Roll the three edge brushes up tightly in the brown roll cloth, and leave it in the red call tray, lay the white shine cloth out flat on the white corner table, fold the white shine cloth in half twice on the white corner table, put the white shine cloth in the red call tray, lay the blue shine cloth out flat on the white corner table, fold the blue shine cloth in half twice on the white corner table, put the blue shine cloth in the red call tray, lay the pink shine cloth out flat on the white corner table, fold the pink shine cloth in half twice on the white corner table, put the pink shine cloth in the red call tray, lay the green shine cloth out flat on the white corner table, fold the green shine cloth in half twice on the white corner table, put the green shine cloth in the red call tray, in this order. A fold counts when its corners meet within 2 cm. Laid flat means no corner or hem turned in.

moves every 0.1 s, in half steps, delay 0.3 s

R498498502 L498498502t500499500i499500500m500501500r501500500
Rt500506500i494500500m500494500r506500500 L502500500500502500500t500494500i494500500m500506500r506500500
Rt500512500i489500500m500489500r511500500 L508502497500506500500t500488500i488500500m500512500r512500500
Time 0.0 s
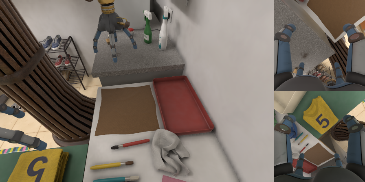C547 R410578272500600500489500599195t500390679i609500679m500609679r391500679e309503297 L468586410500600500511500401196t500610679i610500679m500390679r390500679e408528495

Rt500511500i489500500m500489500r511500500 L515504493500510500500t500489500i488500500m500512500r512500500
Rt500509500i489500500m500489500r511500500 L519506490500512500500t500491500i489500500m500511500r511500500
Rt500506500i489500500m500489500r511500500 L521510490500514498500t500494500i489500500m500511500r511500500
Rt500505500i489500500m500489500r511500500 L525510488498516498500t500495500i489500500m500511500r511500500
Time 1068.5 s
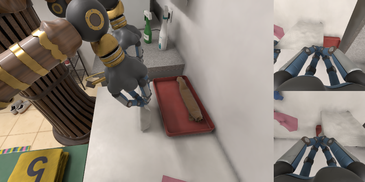C547 R504585316537593498559478578006t500490680i510500681m498515680r492502680e396545258 L499585365531594486428533561000t500506678i510497681m495491683r487502681e488511478

hold
hold
hold
hold
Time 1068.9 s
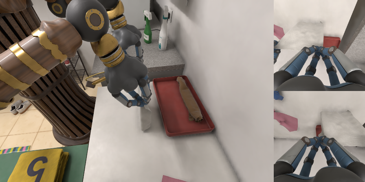C547 R504585316537593498559478578006t500490680i510500681m498515680r492502680e396545258 L499585365531594486428533561000t500506678i510497681m495491683r487502681e488511478

hold
hold
R498498502496500498500
R498498502490500499500 L498496502
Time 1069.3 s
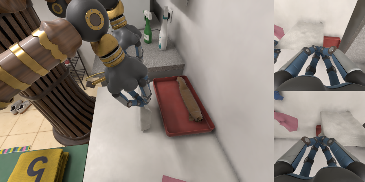C547 R504585316537593498559478578006t500490680i510500681m498515680r492502680e396545258 L499585365531594486428533561000t500506678i510497681m495491683r487502681e488511478

R498498504482500499500 L496496504
R498496504478500498500
R496496504478500498500 L498498504
R496498502476502498500
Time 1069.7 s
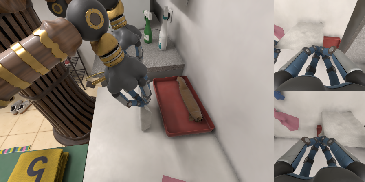C547 R504585316538592494558481579006t500490680i510500681m498515680r492502680e397543258 L499585365532594486428533561000t500506678i510497681m495491683r487502681e488511478

R498500500476502498500e521470514 L498496502
R500498502480500498500 L498496504
R498496502484500497500
R496498502488500499500
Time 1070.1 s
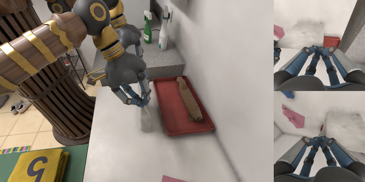C547 R504585315539589477559495581005t500490680i510500681m498515680r492502680e401536261 L499585365531594486428533561000t500506678i510497681m495491683r487502681e488511478

R498498502492500499500
R498498502
R498498502500500500500
hold
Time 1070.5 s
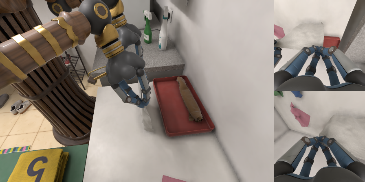C547 R504585315541586468559503581005t500490680i510500681m498515680r492502680e403533263 L499585366531594486428533561000t500506678i510497681m495491683r487502681e488511479

hold
hold
hold
hold
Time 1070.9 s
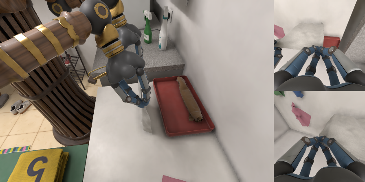C547 R504585315541585467559503581005t500490680i510500681m498515680r492502680e403533263 L499585366531594486428533561000t500506678i510497681m495491683r487502681e488511479

hold
hold
R504498502500500498500 L504498504500500498500
R510498503500500496500 L510498503500500494500
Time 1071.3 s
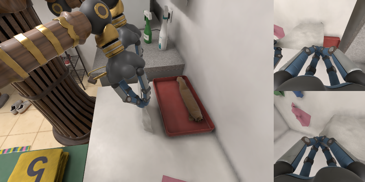C547 R504585315541585467559503581005t500490680i510500681m498515680r492502680e403533263 L499585366531594486428533561000t500506678i510497681m495491683r487502681e488511479

R516498503501500492500 L516498503499500490500
R520498504501500490500 L518498505501500486500
R522498504501500492500 L518498505501500486500
R520498502499500492500 L518498503501500488500
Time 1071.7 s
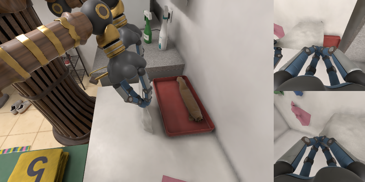C547 R506585315543584468559501581005t500490680i510500681m498515680r492502680e404534263 L501585366535593486429536561000t500506678i510497681m495491683r487502681e488511479

R514498503499500492500 L514498503501500490500
R510498503 L510498503501500492500
hold
R500500502500498498500 L500500504e500498500
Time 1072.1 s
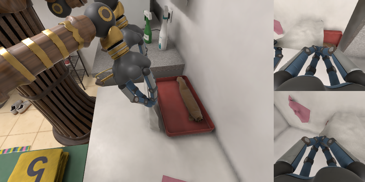C547 R511585315548582468559497581005t500490680i510500681m498515680r492502680e405536264 L506584366543589487433542561000t500506678i510497681m495491683r487502681e488509478

L498502504
R496502500 L498502502
R494506500 L494506500
R490508501e498504498 L490508501
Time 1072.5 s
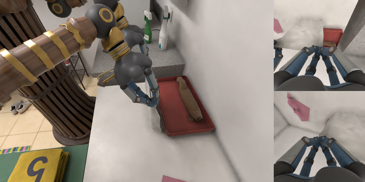C547 R512585315549581469558496581006t500490680i510500681m498515680r492502680e405536263 L507585367545588487433542561000t500506678i510497681m495491683r487502681e487508478

R482510501e494500496 L482512501
R476514502 L476514500
R474516500 L474516500
R474516498 L474516500
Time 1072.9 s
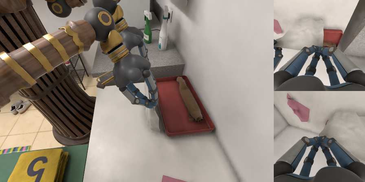C547 R510587315549581469558496581006t500490680i510500681m498515680r492502680e403537262 L505587366545588487433543561000t500506678i510497681m495491683r487502681e488509477

R472520498 L470520498500500498500
R470520500 L468520499500500496500e503504482
R468520499502502498500 L466520499500500494500e502504480
R464520499502502496500 L464522499501500492500e504508474
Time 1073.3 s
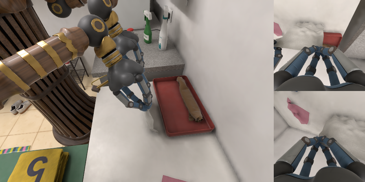C547 R504591315550581469558496581006t500490680i510500681m498515680r492502680e399539260 L499591366546588487434543561000t500506678i510497681m495491683r487502681e488511475

R464524499500500496500 L462526499502500494500e502506470
R464526497 L462526499500500496500
R462530499 L462530499500500498500
R462534499500500500500 L462534499
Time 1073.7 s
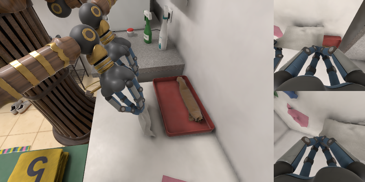C547 R497597314551580469558494581005t500490680i510500681m498515680r492502680e394543257 L492596365550586488436546562000t500506678i510497681m495491683r487502681e489511469

R466534501 L466534499
R472526500 L472526498
R484514501 L484514501
L494504502
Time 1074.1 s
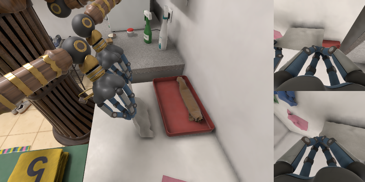C547 R489604313552580469558494581005t500490680i510500681m498515680r492502680e388548254 L484604364551585488436547562000t500506678i510497681m495491683r487502681e490515464

hold
hold
R498498502
hold
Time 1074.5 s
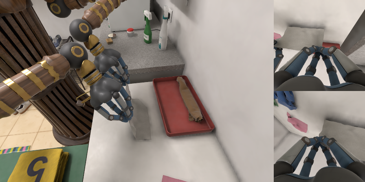C547 R488606313552580469558494581005t500490680i510500681m498515680r492502680e387549253 L482606364551585488436546562000t500506678i510497681m495491683r487502681e490516462

hold
hold
hold
hold
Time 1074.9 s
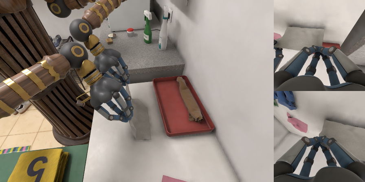C547 R487606313552580469558494581005t500490680i510500681m498515680r492502680e387549253 L482606364551585488436546562000t500506678i510497681m495491683r487502681e490516462

hold
L498498504500500498500
hold
hold
hold
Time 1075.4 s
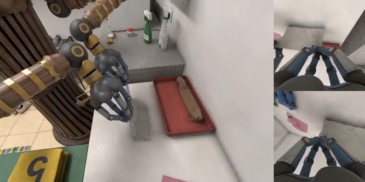C547 R487606313552580469558494581005t500490680i510500681m498515680r492502680e387549253 L482606364551585488436547562000t500506678i510497681m495491683r487502681e490516462

R506488504500500498500 L506490502
R514478505e512486505 L514480503e497486508
R522470504500500498500e519480509 L523470506502500498500
R527464506 L527466506504500498500
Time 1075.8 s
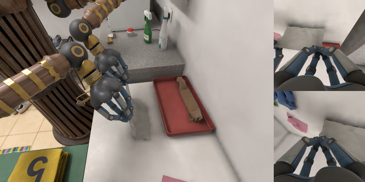C547 R488605313552580469558494581005t500490680i510500681m498515680r492502680e387549253 L483605364551585488437547562000t500506678i510497681m495491683r487502681e490516462

R531460506500500496500 L531462506504498498500
R533458505 L535458505504498496500
R535458505500500496500i465500475 L537458505e499498514
R535460507500500496500 L535462505504498496500e507520513
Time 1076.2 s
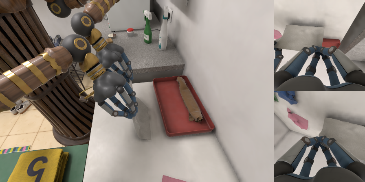C547 R494598314553579469558493581005t500490680i510500682m498515680r492502680e391545255 L489598364552585490437546562000t500506678i510497681m494491683r487502681e489511465

R535466505500500496500 L535466507504498496500e505516508
R533470505500500494500 L533472505506498496500
R531476506500500494500 L531476506506498496500
R528480504500500494500 L529480506506500494500
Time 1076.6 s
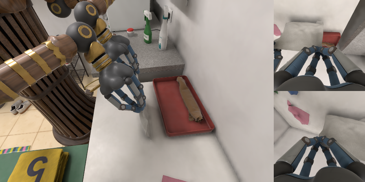C547 R502590314555578469558491581005t500490680i510500682m498515680r492502680e396541258 L497590365554584493438546563000t500506678i509496681m494491683r487502681e489512468

R529484506500500494500 L531484506506498494500
R529486506501500492500e515498509 L529486506506498494500
R527488506 L526488504506498494500
R524490504500500496500 L522492504
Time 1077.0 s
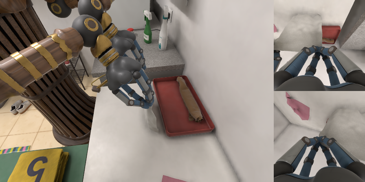C547 R509586315558575469558489581005t500490680i510500682m498515680r492502680e399540260 L504585366557582497438545564000t500506678i509496681m494491683r487502681e488509468

R522496504 L520496504502500498500
R519500507 L521498506
R514500505 L516500505
R510500503 L512500503
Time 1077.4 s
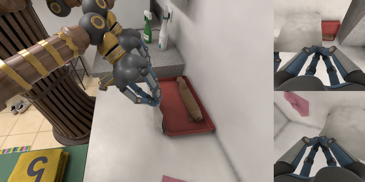C547 R515584316560574469557487581005t500490680i510500682m498515680r492502680e402540261 L510584367559580500439545565000t500506678i509496681m494491683r487503681e488508467

R506498504 L504500504
R500498502
L498498502
hold
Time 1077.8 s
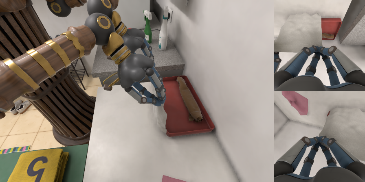C547 R518585316560574469557487581005t500490680i510500682m498515680r492502680e404540263 L513584367560580500439545566000t500506678i509496681m494491683r487503681e488509468

hold
hold
hold
hold
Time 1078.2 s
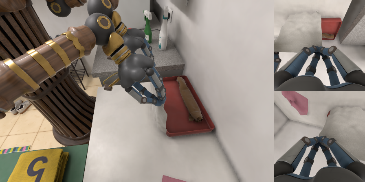C547 R518585316560574469557487581005t500490680i510500682m498515680r492502680e404540263 L513584367560580500439545566000t500506678i509496681m494491683r487503681e488509468

hold
hold
hold
hold
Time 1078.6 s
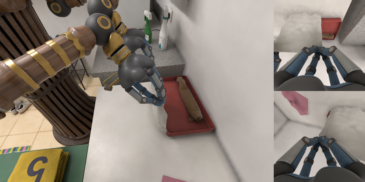C547 R518585316560574469557487581005t500490680i510500682m498515680r492502680e404540263 L513584367560580500439545566000t500506678i509496681m494491683r487503681e488509468

hold
hold
hold
hold
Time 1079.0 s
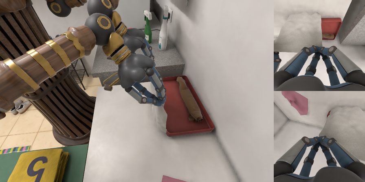C547 R518585316560574469557487581005t500490680i510500682m498515680r492502680e404540263 L513584367560580500439545566000t500506678i509496681m494491683r487502681e488509468

hold
hold
hold
R496502502 L494502502e498500494
R492506503 L490506503
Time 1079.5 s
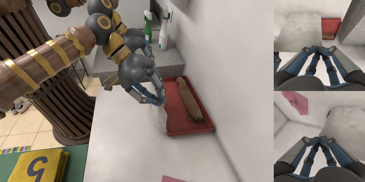C547 R518585316560574469557487581005t500490680i510500682m498515680r492502680e404540263 L513584367560580500439545566000t500506678i509496681m494491683r487502681e488509468

R486508501 L488510501
R484508501 L486510501
R482510501 L480510502
R478510500e489504493 L476510500
R474508498e485502491 L474510500
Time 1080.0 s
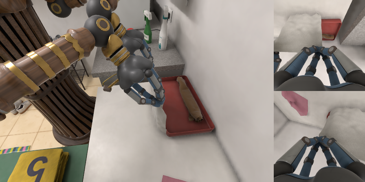C547 R516586316560574469557487581005t500490680i510500682m498515680r492502680e403542262 L511586367560580500439545565000t500506678i509496681m494491683r487502681e488509467

R472508500e485502491 L472508498
R470508500e483510489 L468508499
R468504499e481510487 L468504499
R464508499e479508490 L466508501502498502500
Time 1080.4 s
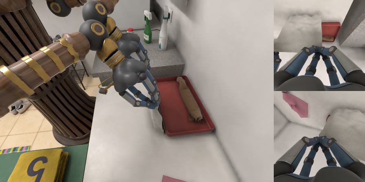C547 R511589315560574469557487581005t500490680i510500682m498515680r492502680e399542259 L506589366560580500439545566000t500506678i509496681m494491683r487502681e488510465

R466508499 L466508499e499504484
R472506500 L470506500
R480500502 L480500502
R488504501 L488504503
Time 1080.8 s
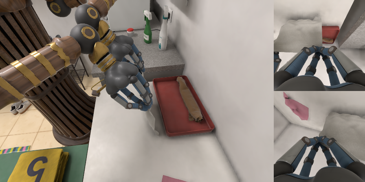C547 R504591315560574469557487581005t500490680i510500682m498515680r492502680e394543257 L499591366559581501439544565000t500506678i509496681m494491683r487502681e488511461

hold
hold
hold
hold
